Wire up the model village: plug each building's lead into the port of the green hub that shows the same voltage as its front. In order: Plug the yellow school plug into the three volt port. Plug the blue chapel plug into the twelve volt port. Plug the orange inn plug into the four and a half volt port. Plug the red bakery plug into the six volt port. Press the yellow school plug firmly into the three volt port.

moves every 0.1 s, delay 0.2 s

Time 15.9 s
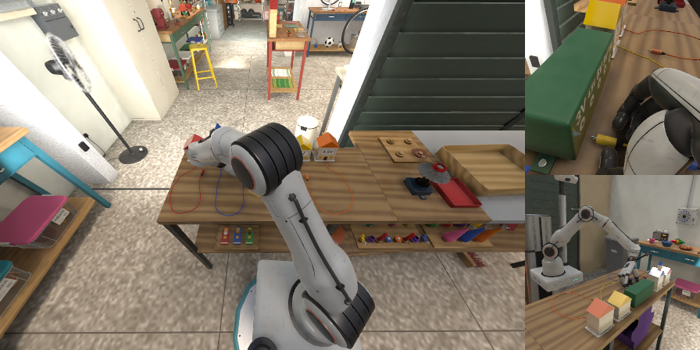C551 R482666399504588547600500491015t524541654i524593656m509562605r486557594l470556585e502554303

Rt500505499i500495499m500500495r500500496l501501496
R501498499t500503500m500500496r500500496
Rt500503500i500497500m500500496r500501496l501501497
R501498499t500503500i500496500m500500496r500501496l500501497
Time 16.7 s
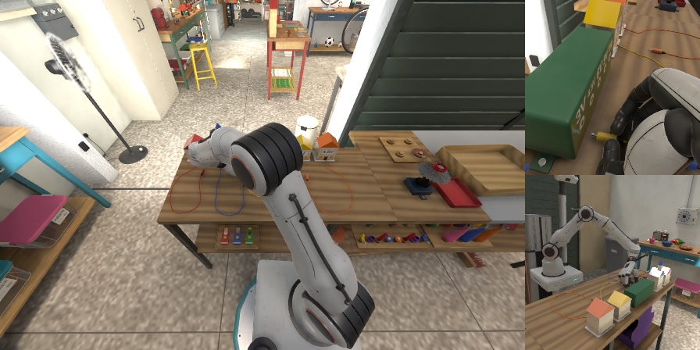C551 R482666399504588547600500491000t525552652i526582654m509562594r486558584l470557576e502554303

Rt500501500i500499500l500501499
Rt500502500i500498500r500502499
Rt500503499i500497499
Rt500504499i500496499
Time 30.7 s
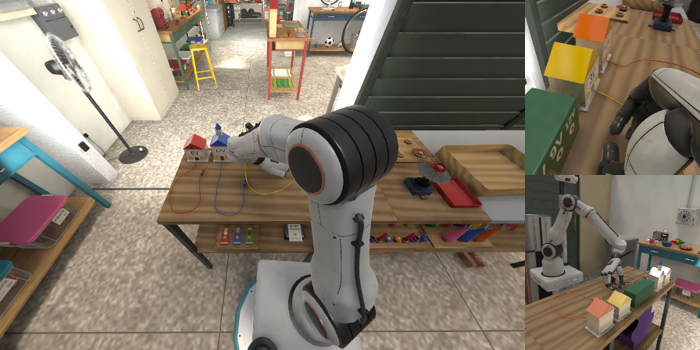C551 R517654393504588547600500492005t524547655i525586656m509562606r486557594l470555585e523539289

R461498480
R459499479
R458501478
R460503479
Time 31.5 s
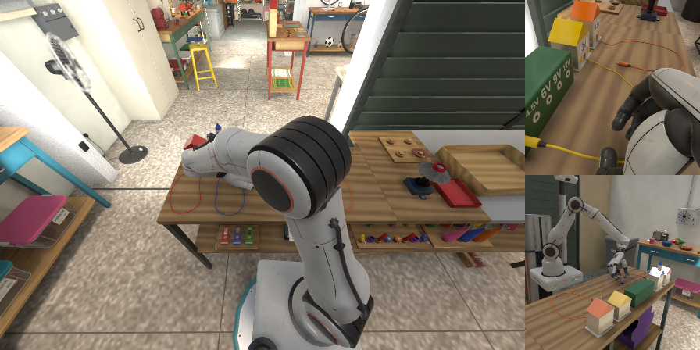C550 R486654378505588547600499492014t524541655i524592656m509562606r486557594l470555585e510542287

R489502494
R495501497500500501500
hold
hold
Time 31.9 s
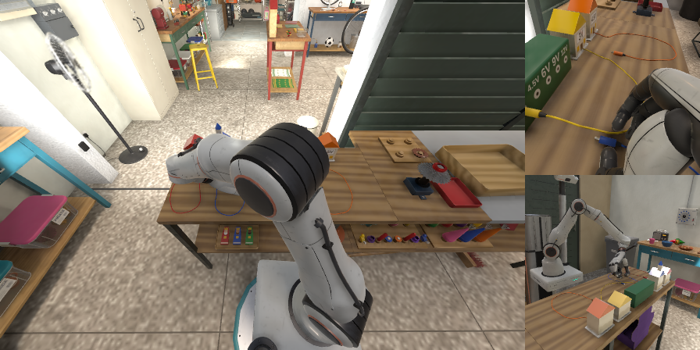C550 R476656372505588547600499491014t524541655i524592656m509562606r486557594l470555585e506544287

hold
R500500507
R499500516
R498500522
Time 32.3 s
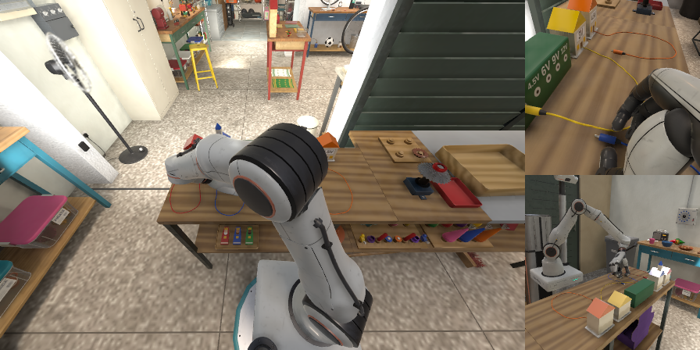C550 R475656372504588547600500491014t524541655i524592656m509562606r486557594l470555585e506544286

R498501522
R498508520500500500500
R500516515
R507517504
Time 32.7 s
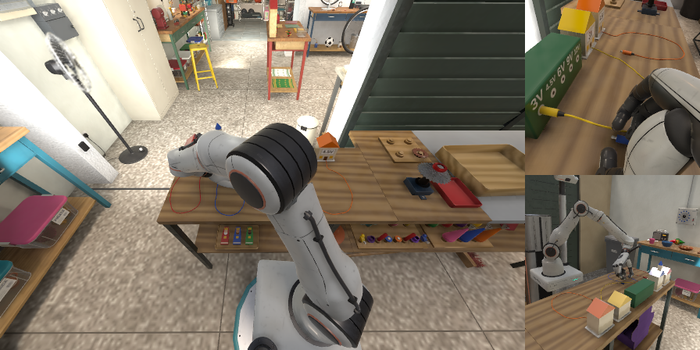C551 R474656380505588546600500491014t524541655i524592656m509562606r486557594l470555585e503547291

R515514494
R517509487
R514505483
R508501481
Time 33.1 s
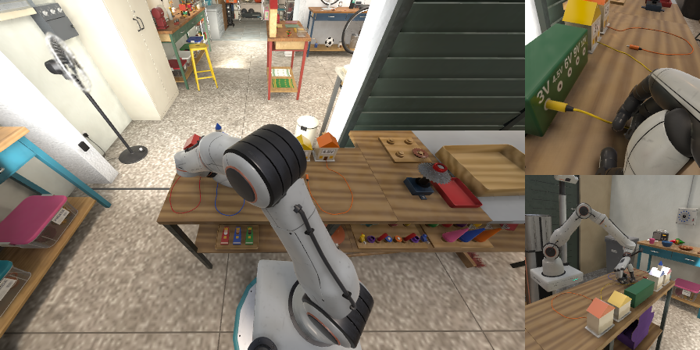C551 R477663383505589546600500490014t524541655i524592656m509562606r486557594l470555585e502549294

R504500481
R502500484
R501501487
R501502492i500501501
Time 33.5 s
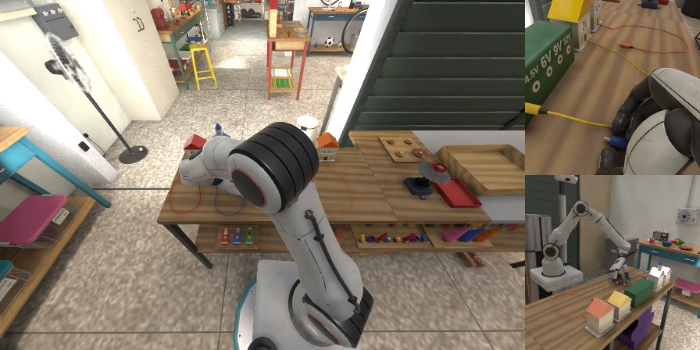C550 R480665376504588547600500491014t524541655i524591656m509562606r486557594l470555585e504546291

R502503495
hold
R502503497
Ri498503502
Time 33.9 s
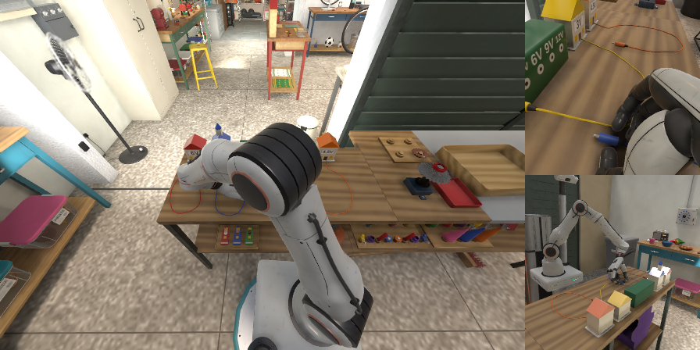C551 R480665373504588547600500491014t524541655i525590656m509562606r486557594l470555585e505545289

hold
R502502497t500503500i499499501
R502502496t500505500i500496501
R502502495t500505500
Rt500504500i500496501
Ri500496501
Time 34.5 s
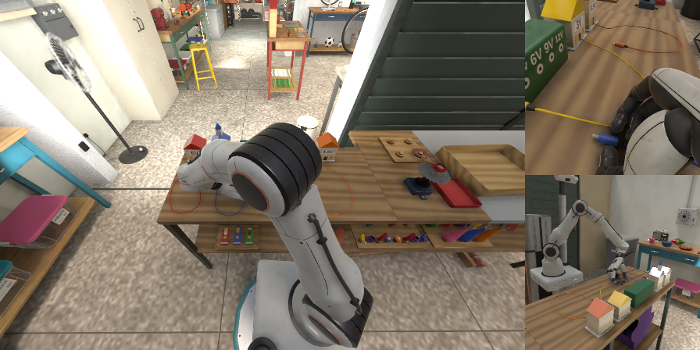C551 R481665373505588547600499491010t525544655i525588656m509562606r486557594l470555585e505545289

Rt500502500i500496501
Rt500503500i500496501
Rt500504500i500496500
Rt500504500i500499500
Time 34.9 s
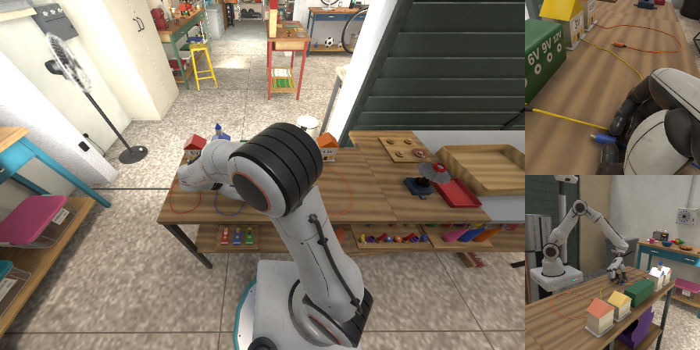C550 R481665372505588547600499491003t525548655i526583656m509562606r486557594l470555585e505545289

Rt500504500i499501500
Rt500501499i500498500m500500499r500500499
Rt500504497i500495498m500500496r500500496l500501497
Rt501506496i501492497m500499495l501500496
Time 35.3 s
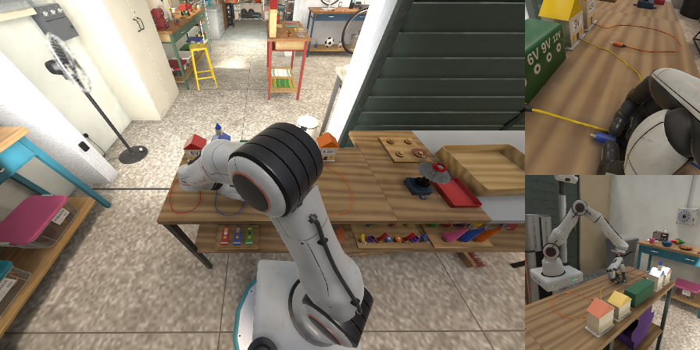C550 R481665372505588547600500491000t525551655i527581656m509562606r486557594l470555585e505545289

Rt501507497i501492497m500500495r500500496l501501496
R500501499m500500495r500500496l501501496
R500498500m500500496r500500496
R500494501t501508497m500500496r499501496l500501497
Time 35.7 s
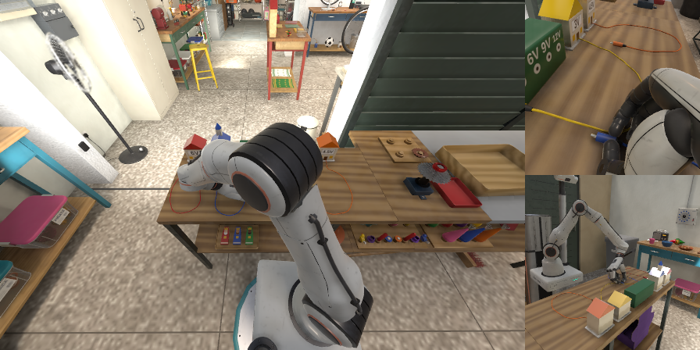C550 R481666372505588547600500491000t525552654i527579655m509561601r486557590l470556581e505545289

R501486501i501493497m500500496r499501496l500501497
R502477501t500506498i500495498m500500496r500501496l500501497
R504468504t500503499i500497499m500500496r500501496l500501497
R508465510m500501497
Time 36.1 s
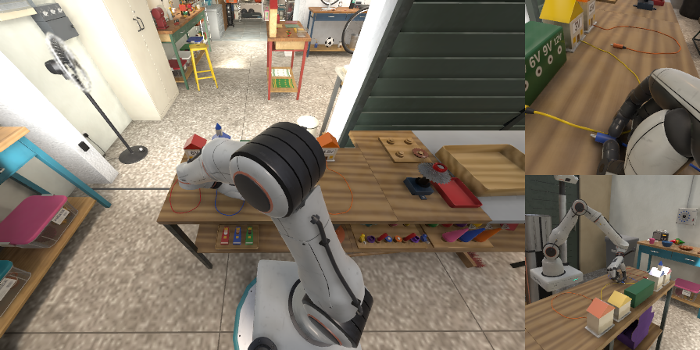C551 R481663372505588546600500491000t525552654i526579656m509562595r486558585l470558577e506544288

R516475522t501504498i501496498m500502498r499502498l500501498
R524487534t501505497i501495497m500502498
R530496539t501506497i501494497r499502499
R532498536501499500500r500502499
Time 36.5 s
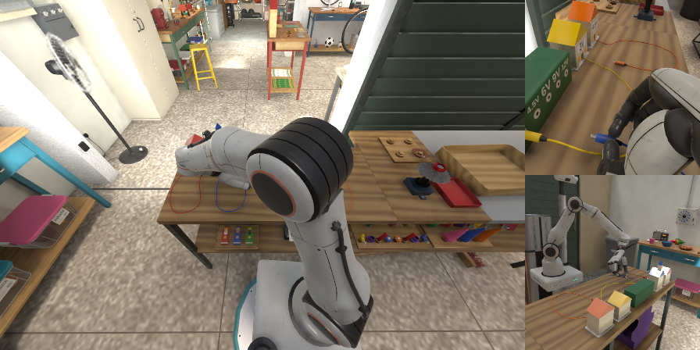C550 R484650377504589546600500491000t524552655i526579657m509563591r486559581l469559574e512541286

R537499527t500507497i501493497
R544499518t501508496r500501499
R547499509
R545500502t501509496i502492496
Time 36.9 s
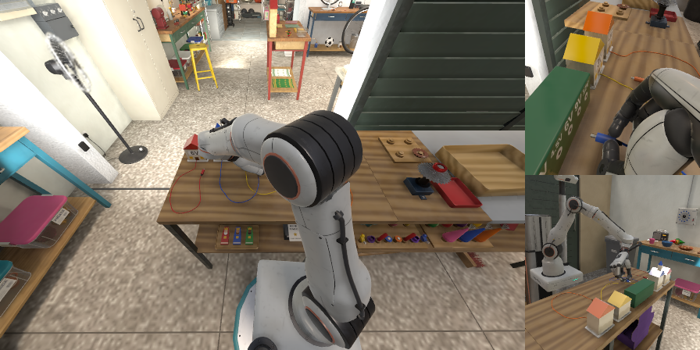C551 R498649392504589546600500492000t525552655i526578656m509564589r486561580l469559573e516541290

R537505499501500499500
R527511499
R515514499
R506512499
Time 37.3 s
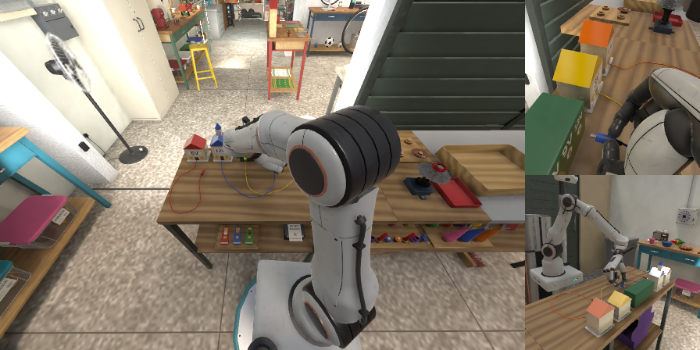C550 R516650395503589546600501492000t525552655i527578656m509564589r486561580l469559573e524538288

R501507498
R500502498500500500500t500506497i500494497m500500499l500500499
R501499499t500504498i500496498
Rm500500501l501500501
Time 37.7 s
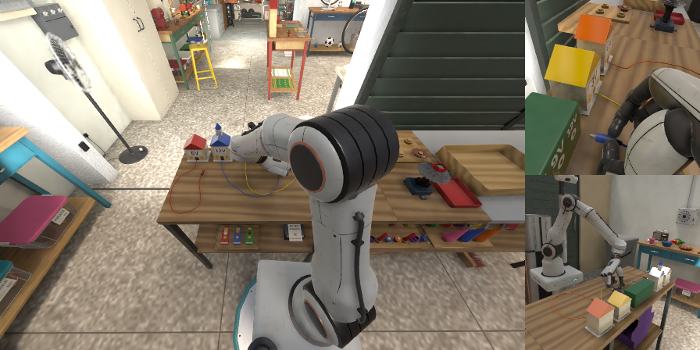C551 R520655395504588547600500492000t525552655i527578657m509564589r486561580l469559573e524539290

R501499500r500500501
R500499503498500500500l501499502
R500499506496500500500
R500498510496500500500
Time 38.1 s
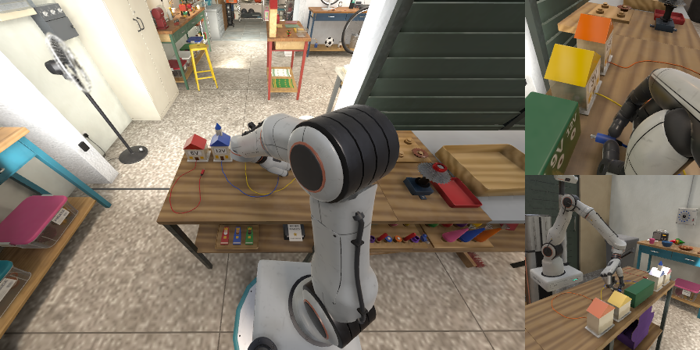C551 R520655395504588547600500492000t524552655i526579656m509564590r486561580l469559573e524539290

R499499511496500500500
R500499509496500500500m500499501r500499500
R500499505496500500500
R500498502t501505498r500500499l500500499
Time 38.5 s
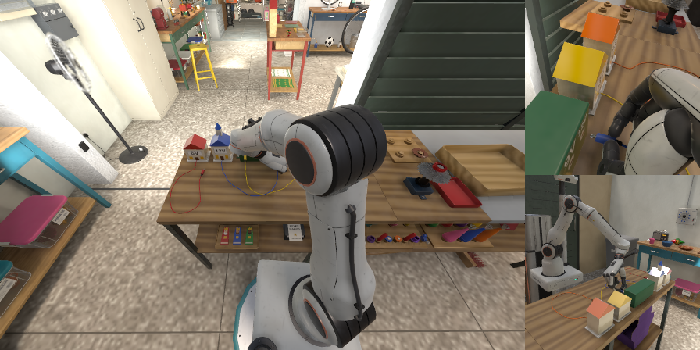C551 R520655399504591541600499492000t524552655i526579656m509564590r486561581l469558574e523541294

Rm500501499l500501499
hold
Ri501495498r499501499
Rt501506497i501494497
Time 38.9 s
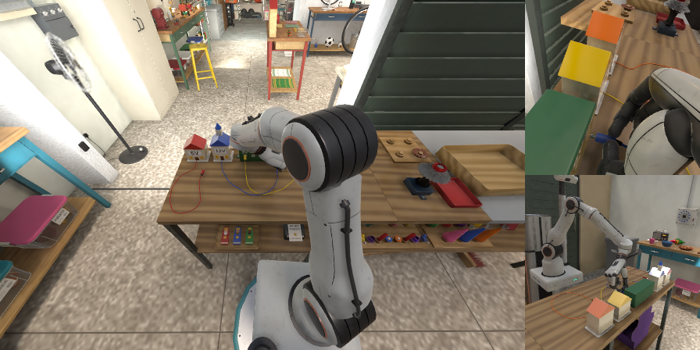C551 R519655400504593537600499492000t525552655i526579656m509563591r486560580l469559573e522542296

R501499500t501510496i502491496
R501499501t501512495i502489495
R502499502
R502499502t501509496i501492496m500500499
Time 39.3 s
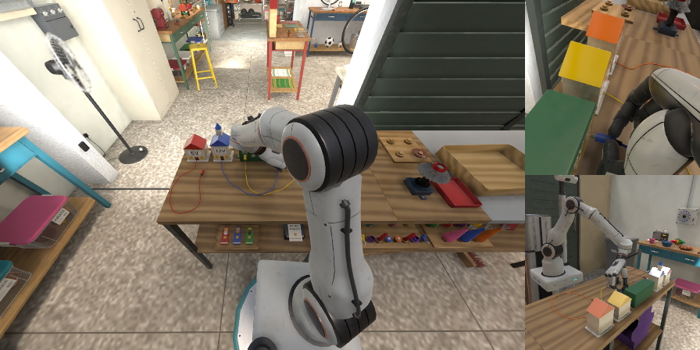C551 R519655400504593538600499492000t525552655i527578657m509564590r485561580l468559573e522542296

R501500503
R501500504
R501500505t502510495i502490494
R501499505t502512494i502488493
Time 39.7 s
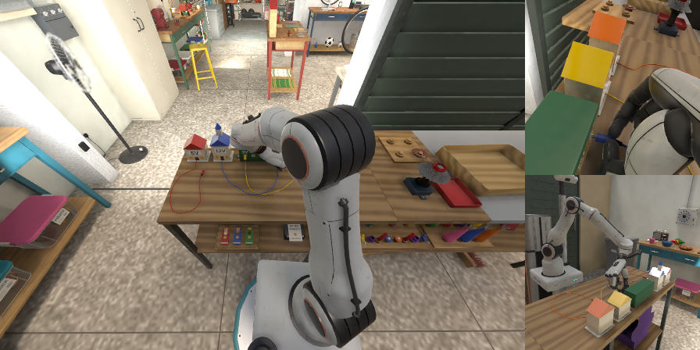C551 R520655402504593537600499492000t524552655i526578657m509564589r485561580l468559573e522542297

R501499504t503514493i503487492
Rt503516492i503485491
Rt504517491i504484490
Rt504518491i503483490
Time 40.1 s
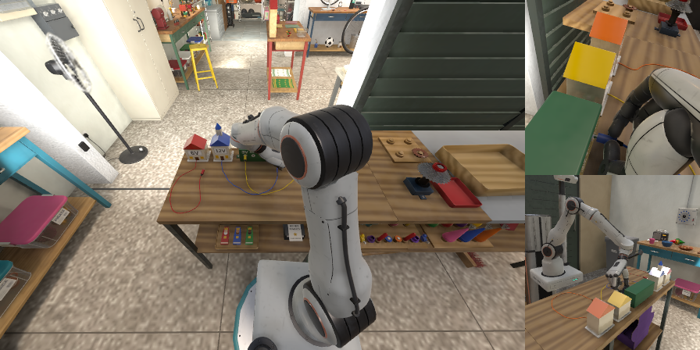C550 R520655403504593538600499492000t523552655i527578657m509564589r485561580l468559573e522543298

hold
R501499504
R501499507
R501499508
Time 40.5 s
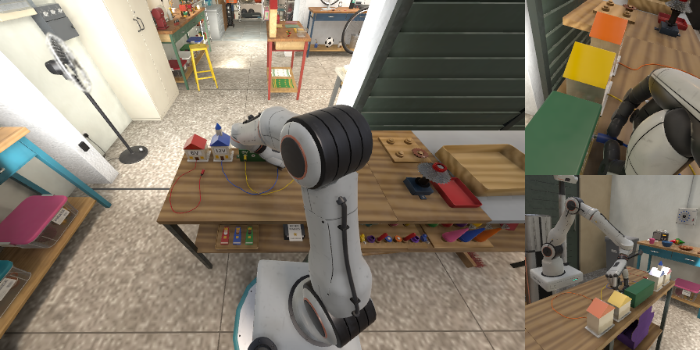C550 R520655403504593538600499492000t523553655i528578657m509564589r485561580l468559573e522543298

R500499509
R500499508t507517491i501482488
R501499508
hold
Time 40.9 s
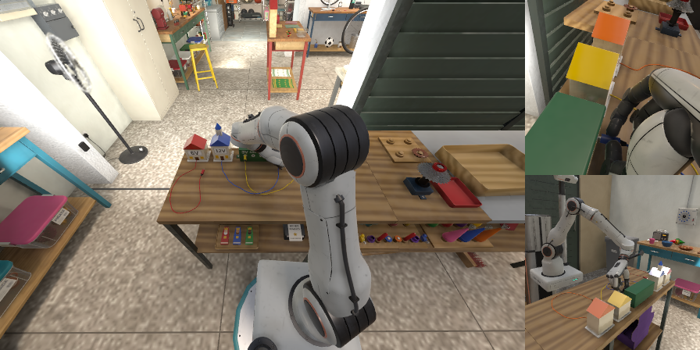C550 R520655404504593537600499492000t521553654i529579658m509564589r485561580l468559573e522544299

hold
hold
R501499500
R501499497
R502499497
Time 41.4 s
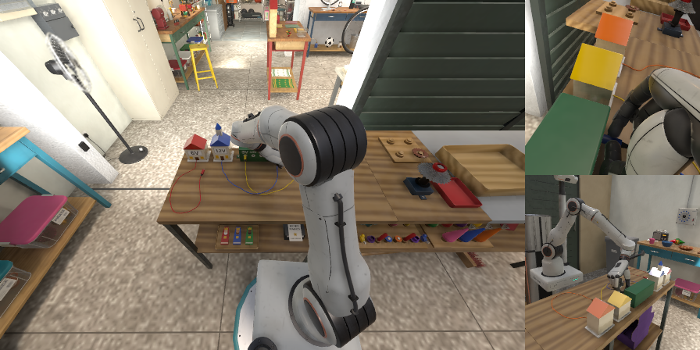C550 R520655406504593538600499492000t522553654i527578657m509564589r485561580l468559573e521544300

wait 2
Rt503509496i501491495
R502499499t499500500i500499500
Rt500499500i500501500
R502499498t500498500i500502500
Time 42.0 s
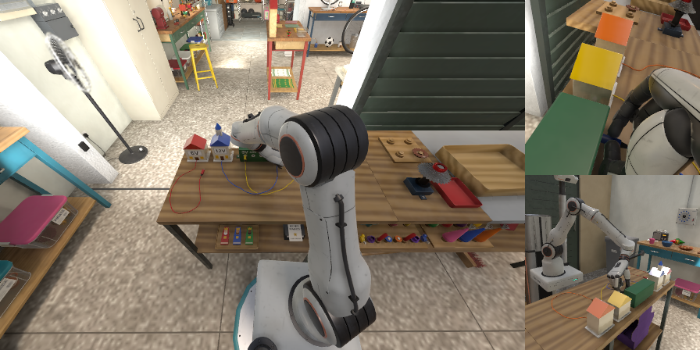C551 R520655405504593538600499493000t523552655i526578657m509564589r485561580l468559573e522544299

R502499499t501498500i500503500
R502498499t501497500i500503500
R502494498t501491501i499509499m500499506r500497504l501498503
R502490496t501489500i498511499m500499508r500498504
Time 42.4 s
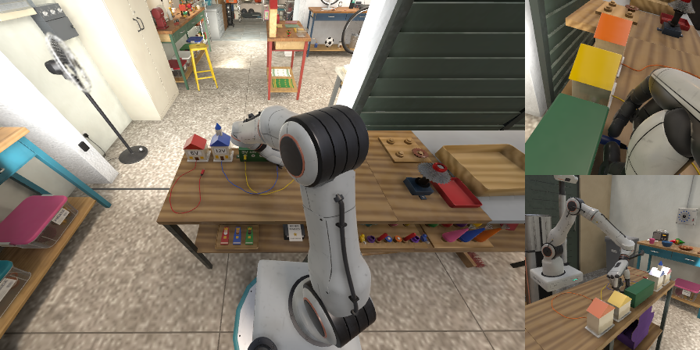C551 R520655405504593538600499492001t523550655i526580657m509564589r485561580l468559573e522544299

R503484493t501494499m500499508r500497509l501497508
R506479489m500500509r500499507l501499505
R515479481501501500500m500499508
R525485474t500501500m500499506r500500503l501500502
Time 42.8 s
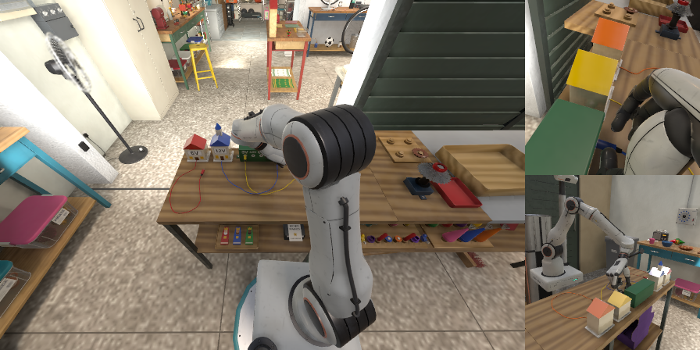C551 R521651404504593538600499492015t524540655i525591657m509563596r485558585l469557577e523542296

R532493468502502500500m500500503r500500503l500500502
R536498465502502500500r500500503l500500502
R537501465502502500500r500500502l500500502
R537502465502502499500r500499502l501500502
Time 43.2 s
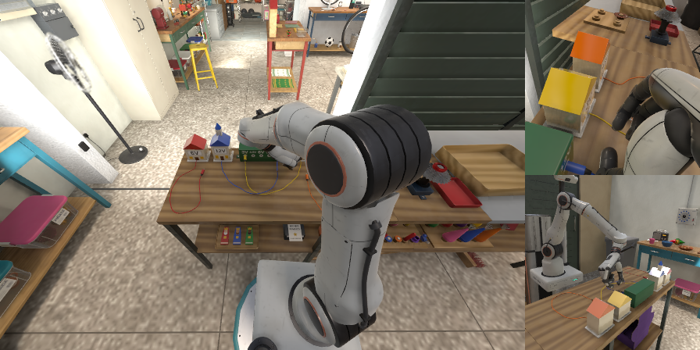C551 R530645393504592540600499491014t524541654i524592657m509561604r486558591l469556582e530536284

R535506467502502499500
R533511471502503499500l501499501
R523519482
R511524494501502499500i500499500
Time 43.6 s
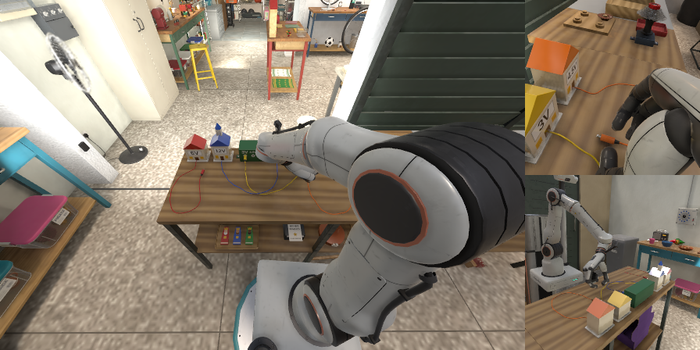C550 R546646379505590543599500489014t524541654i524593657m509562605r486557594l470556584e537532270

R504522500502502499500
R501515501502502500500
R500507500
hold
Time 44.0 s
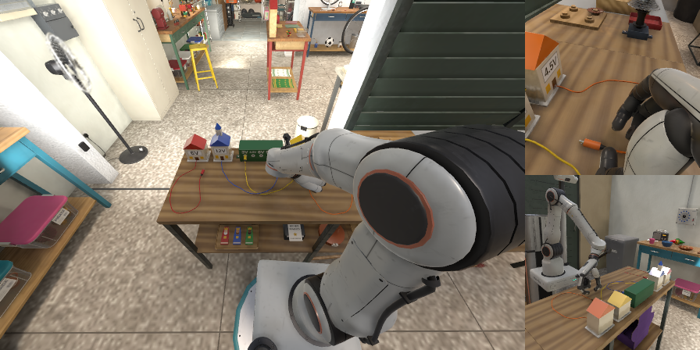C551 R552656375506589546599500487014t524541654i524592657m509562605r486557594l470555584e537532271

hold
hold
R503501506
R506505511
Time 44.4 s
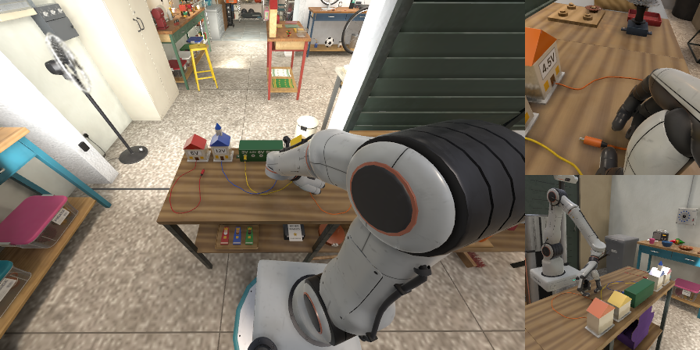C550 R552657375507588546599500485014t524541654i524592657m509562605r486557594l470555584e536533273

R507510512500499500500
R506513509
R504514505
R502513502
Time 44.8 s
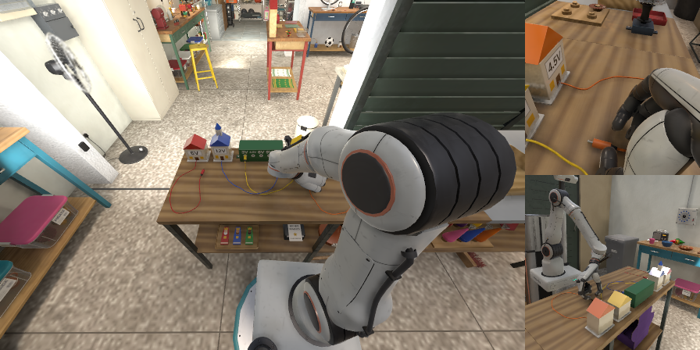C551 R554661379506589546599500486014t524541654i524592657m509562605r486557594l470555584e536534278

R500509500
R500505499
hold
hold
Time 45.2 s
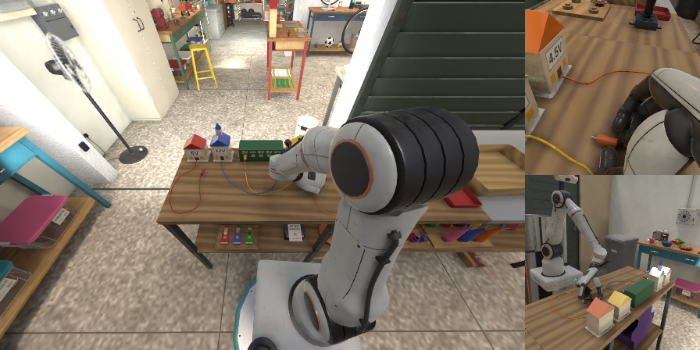C551 R555666380506588546599500486014t524541654i525592656m509562605r486557594l470555584e535535283

Rt500504500i500496500
R500501498
Rt500504500i500496500
Ri500496501
R501500499t499502501i500496501
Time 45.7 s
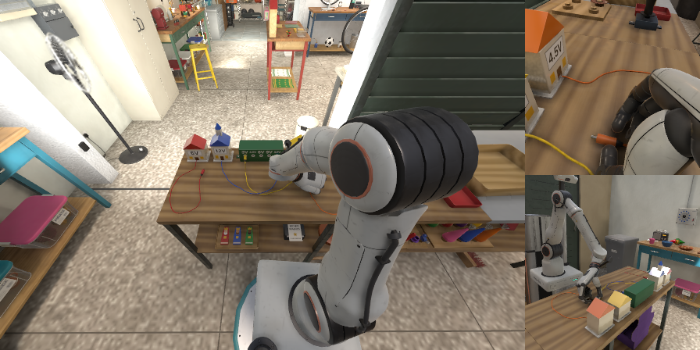C550 R555666380506588546599500486009t525545654i525588656m509562605r486557594l470555584e535535283

Rt499502500i500496500
Rt500503500i501495500
Rt500504500i501495500
Ri501495500
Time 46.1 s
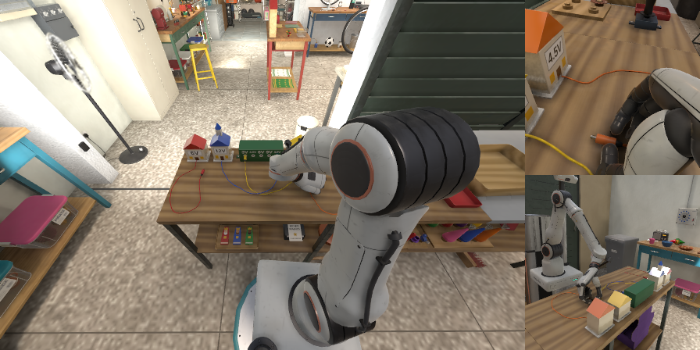C550 R555666380506588546599500486005t525547655i525584656m509562605r486557594l470555584e535535283

Rt499504500i500495500
Rt499499500i500498500
Rt500502499i500498499m500500499r500501499
Rt500505498i501495497m500500496r500500496l501501497
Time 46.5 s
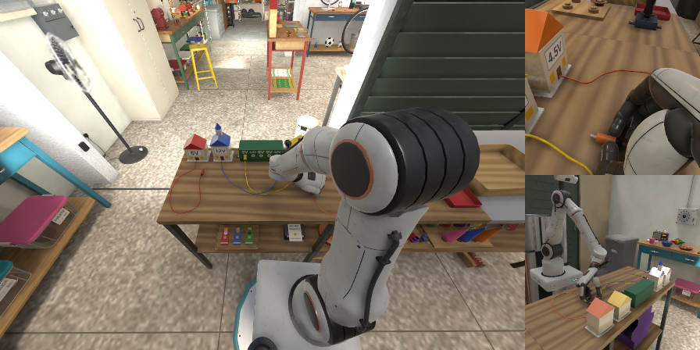C550 R555666380506588546599500486000t525550655i526579657m509562605r486557594l470555584e535535283

Rt500508497i501493496m500500495l501501496
R501497500m500500495r500500496
R501493500t500508497i501493497m500500495r500500496l501501496
R500485500t501505498i501495498m500500496r500500496
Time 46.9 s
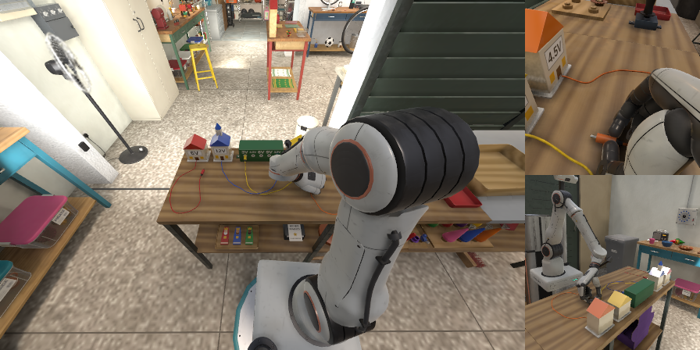C551 R555666380506588546599500486000t525551654i526578656m509562601r486557591l470556581e535535283

R500477500t501503499i501497499m500500496r500501496l500501497
R497469503500499501500m500500496r500501496l500501497
R493467508500499503500m500500496r500501496l500501497
R483475518500499505500t500505498i500495498m500501496r500501496l500501497
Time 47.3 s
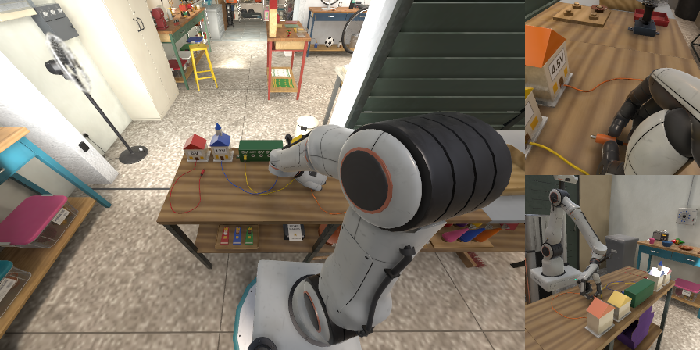C551 R554658381506588546599501487000t525551654i526578657m509562595r486557586l470557577e536534278

R473486526500499505500i500495497m500501497l500501497
R465495527500499505500t501506497i501494497m500501497r500502498l500501498
R460498523500499505500t501507497i501493496r499502498
R456499514501499505500t501508496
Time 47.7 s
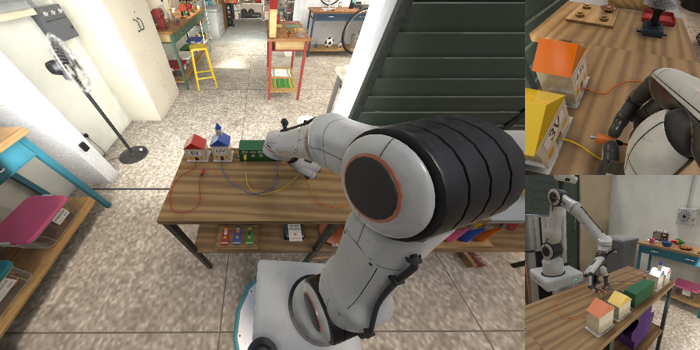C551 R545649389500589546599507488000t525551654i526578657m509563591r486558581l469559573e536533276

R455500505501498505500r499502498
R453500500501498506500t501509497i502492497
R453499499500498506500
R454500498500498506500
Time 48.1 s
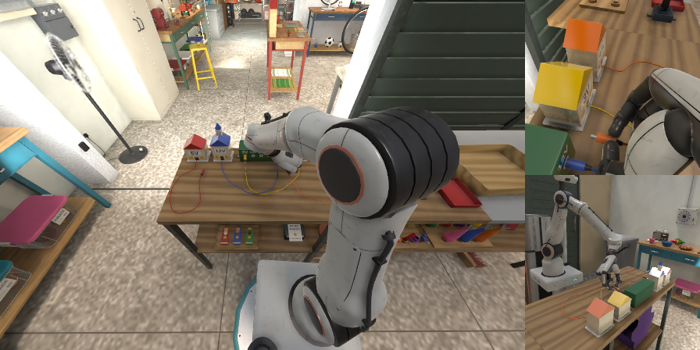C551 R525649394493588547598513489000t525551654i526578656m510564589r485561580l469559573e531535283

R454499499500498507500
R455500499500498506500
R458501499500498506500
R466507499500498506500
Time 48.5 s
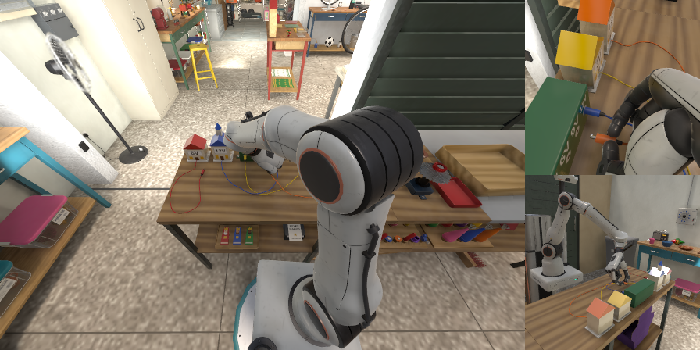C551 R504649394486587547597521490000t525551655i527578657m510563589r485561579l469559572e526537285

R476511499500498506500
R489513499500499505500
R498510499501499504500
R501506499
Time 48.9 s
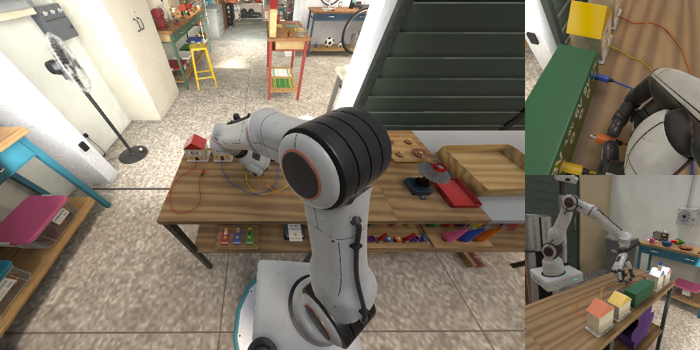C551 R490653394479586546596528492000t525551655i527578657m510563589r485561579l469559572e521539288

hold
Rt501507496i500493496
Rt501505498i500496498m500501500
R501499499499500501500t501504498i500497498m500500501r500500501
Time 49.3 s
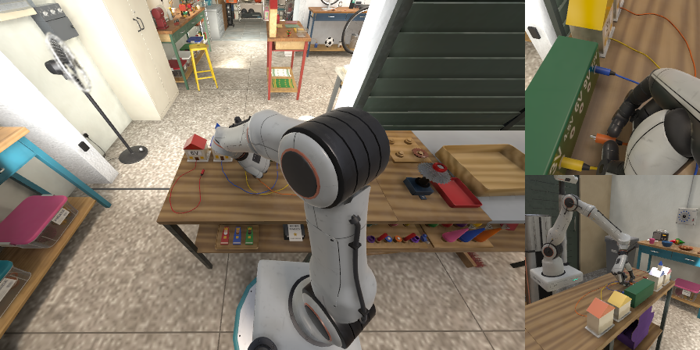C551 R490655394476585547595530493000t525551655i527578657m510563589r485561579l469559572e521539288

R501498503498500501500
R501498507496501500500m500499502l501500501
R500499510495501500500r500500501
R500499512495501500500
